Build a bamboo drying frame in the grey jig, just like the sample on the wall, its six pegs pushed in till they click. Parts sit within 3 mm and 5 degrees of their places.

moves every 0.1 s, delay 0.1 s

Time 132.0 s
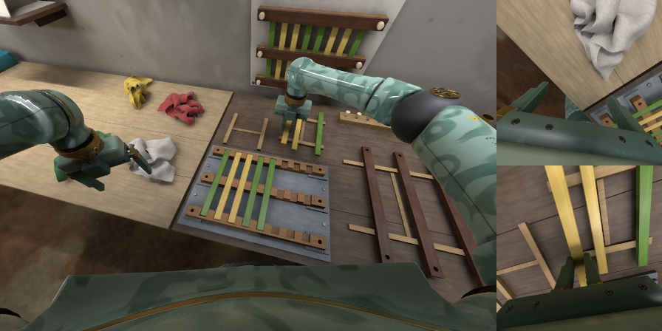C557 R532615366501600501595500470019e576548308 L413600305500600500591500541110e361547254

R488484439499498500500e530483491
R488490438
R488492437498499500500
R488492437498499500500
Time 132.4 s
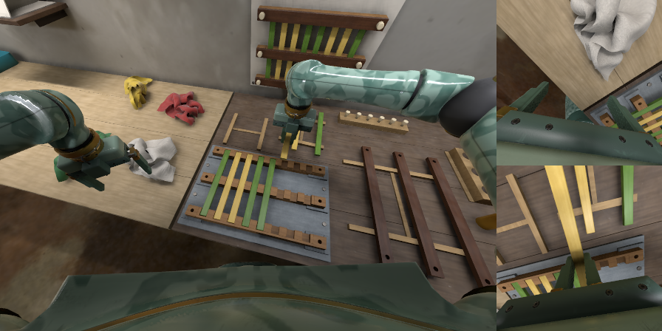C557 R528607342501600502596500472019e589541304 L413600305500600500591500541110e361547254

R487492437499498500500
R487494437
R487499437499499500500
R488505441499499500500
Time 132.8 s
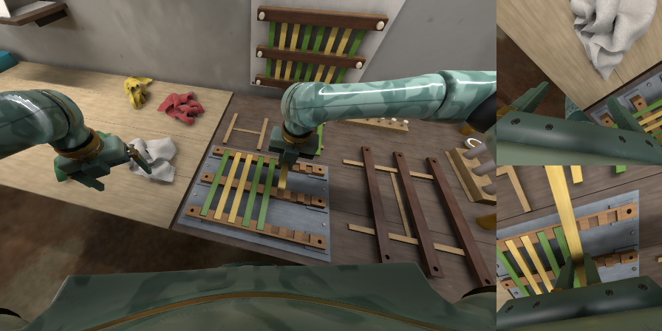C557 R522604315501600501597499474019e593537303 L413600305500600500591500541110e361547254

R490514452499499500500e488513505
R493522464499499500500e489520504
R496524479499499500500
R498520491
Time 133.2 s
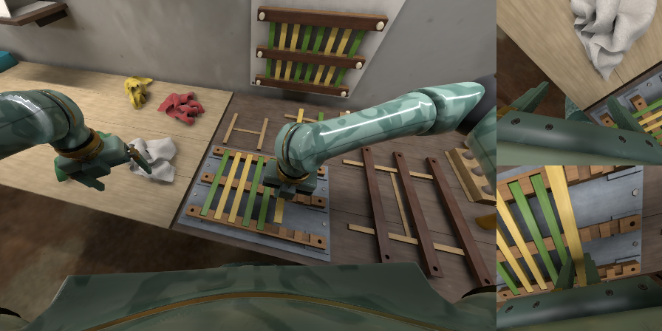C557 R518610294501600500597499475019e588541305 L413600306500600500591500541110e361547254

R499513498
R500506500
R501502500
hold
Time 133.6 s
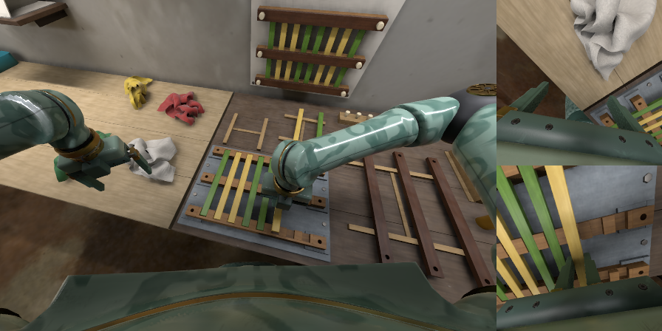C557 R518616292501600500597499476019e587546305 L413600305500600500591500541110e361547254

hold
hold
hold
R499503499503500507500
R499507500505500512500
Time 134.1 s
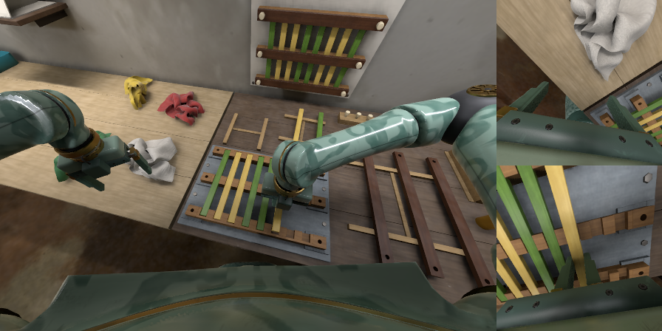C557 R518617292500600500597500476019e587546305 L413600305500600500591500541110e361547254

R501507500504500512500
R501505500503499508500
R500503499501499504500
R499501498
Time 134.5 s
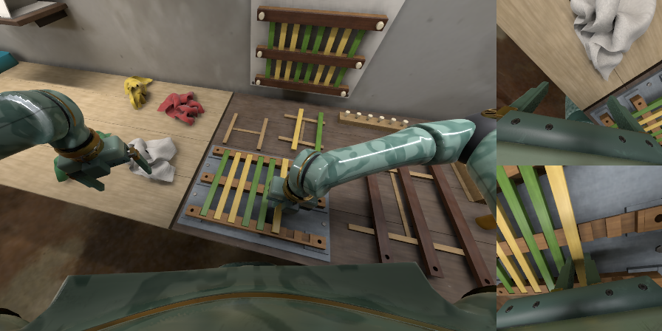C557 R518620292485599505596516477019e596552299 L413600305500600500591500541110e361547254

R500501499499501501500
hold
R502500500499500500500
R503500499499500499500
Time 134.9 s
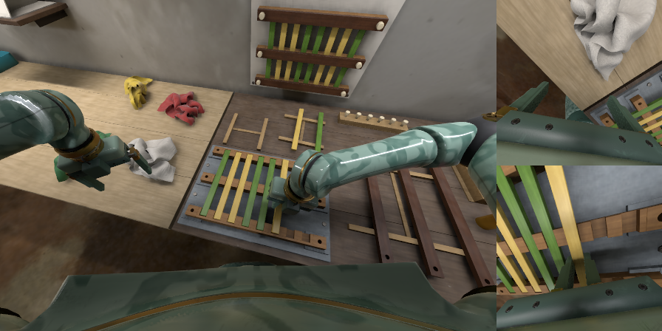C557 R518620292484599504596517476019e598553298 L413600305500600500591500541110e361547254

R502502499498500493500
R502504499497500488500
R501506499497500488500
R501506500499500491500
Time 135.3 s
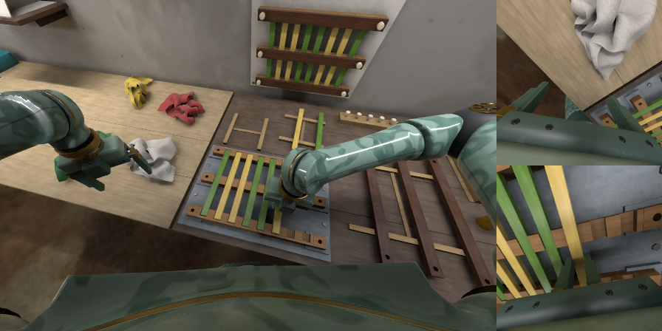C557 R518621292495600501597505476019e593551301 L413600305500600500591500541110e361547254

hold
R501501500500500499500
hold
hold
R501500499500500500513
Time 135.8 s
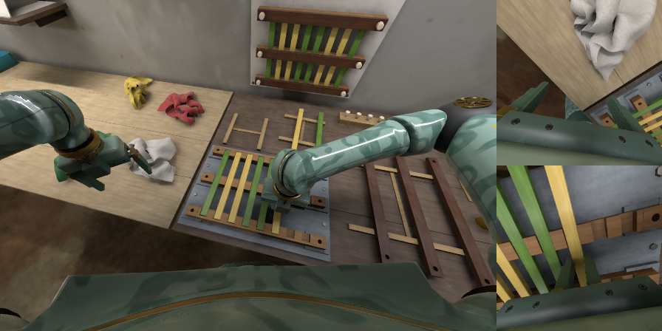C557 R518623292501600500597499476019e588551304 L413600306500600500591500541110e361547254

hold
hold
hold
R499495500
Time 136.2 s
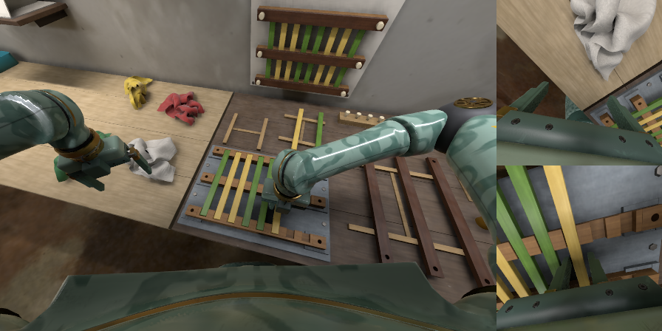C557 R518623292501600500597499476032e588551304 L413600305500600500591500541110e361547254

R499488500
R501477503
R504465511
R509467525
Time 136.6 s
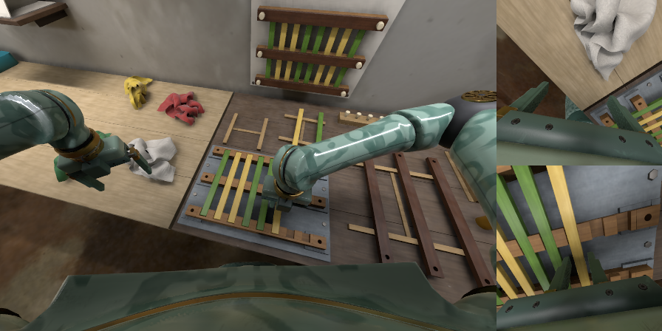C557 R518617293501600500597499476032e588546304 L413600305500600500591500541110e361547254

R515482542500501500500e518488492
R519495554499502500500e517499491
R521501558e514504492
R520503558501501500503e508505495
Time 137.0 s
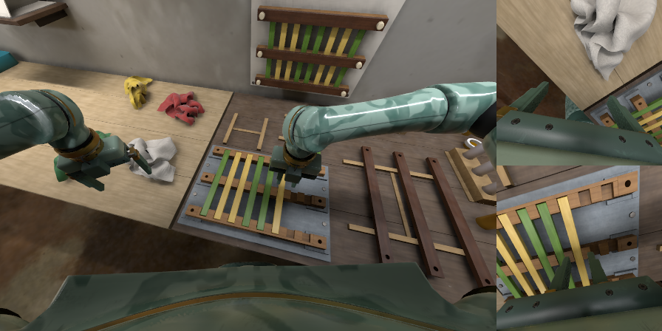C557 R523608306501600500597499475032e595540302 L413600305500600500591500541110e361547254

R520503558501501499500e501505499
R521503558501502499500
R520503558
R520504557501501500500
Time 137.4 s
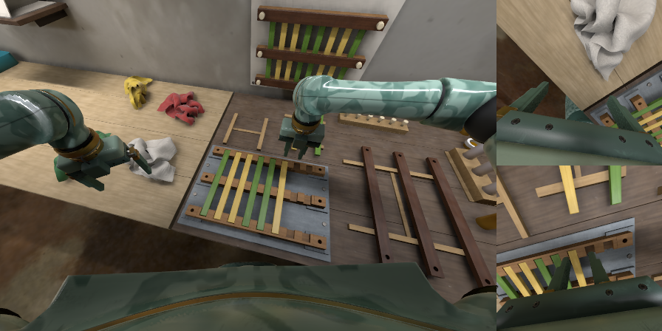C557 R533610334501600499596499473035e596542301 L413600305500600500591500541110e361547254

R520503556501501500500
R518503551501501500500
R515504544501501499500
R511507532501501499500
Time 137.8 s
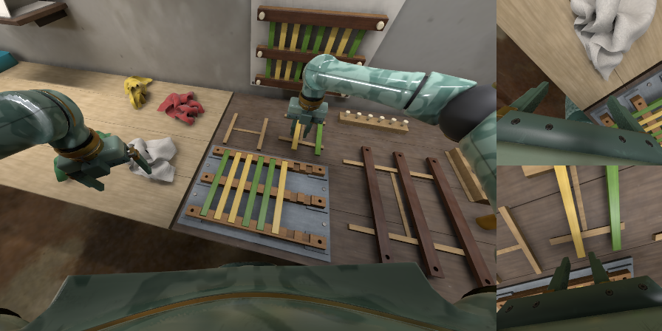C557 R541611358500600499596500471035e588544305 L413600305500600500591500541110e361547254

R506510520
R503511510
R501508503
R500503500
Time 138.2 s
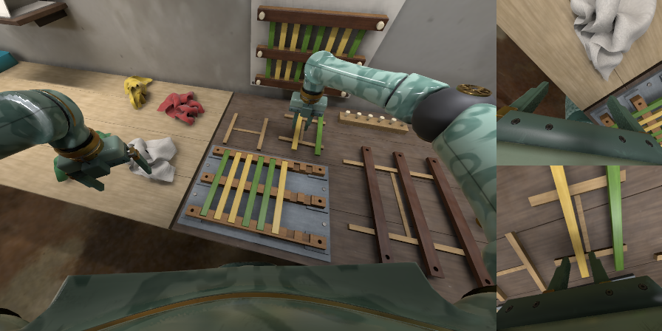C557 R544615368501600499596499471035e581547307 L413600305500600500591500541110e361547254

hold
hold
hold
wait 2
R500509500
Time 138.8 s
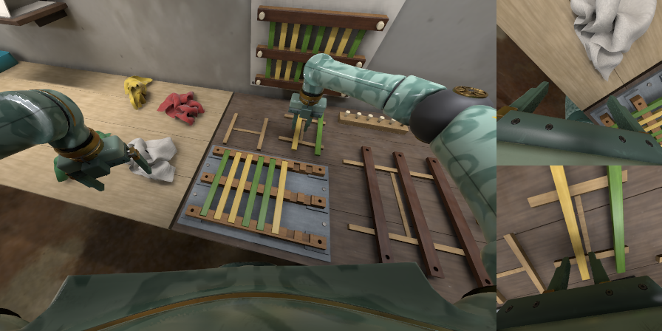C557 R544616368501600500596499471035e581548307 L413600305500600500591500541110e361547254

R500518500
R499522500
R499520500
R500514499
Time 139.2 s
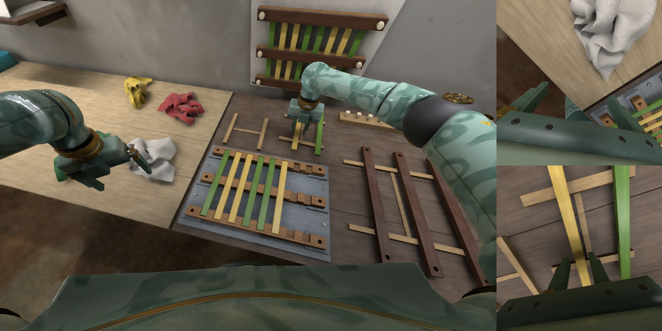C557 R544622368501600500596499471035e579551307 L413600305500600500591500541110e361547254

R501507500
hold
hold
R499499499501501500465
